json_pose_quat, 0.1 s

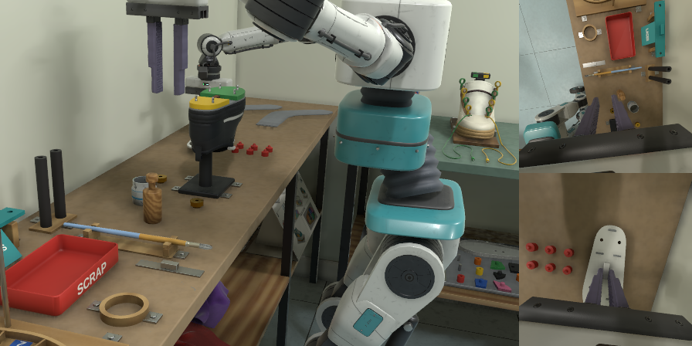R 558 -276 36, 0 0 -100, 100 1 0, 13. L 396 363 296, 0 0 -100, 100 0 0, 30. Base. Camera -19 1282 485, 24 -91 -32, -96 -27 4
{"right": {"position": [0.558, -0.276, 0.036], "rotation": [0.001, -0.704, -0.710, -0.001], "gripper": 0.013}, "left": {"position": [0.396, 0.363, 0.296], "rotation": [0.001, 0.709, 0.705, -0.001], "gripper": 0.030}, "base": [0.000, 0.000, 0.000]}

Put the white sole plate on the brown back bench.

{"right": {"position": [0.558, -0.276, 0.019], "rotation": [-0.001, -0.704, -0.710, -0.002], "gripper": 0.000}}
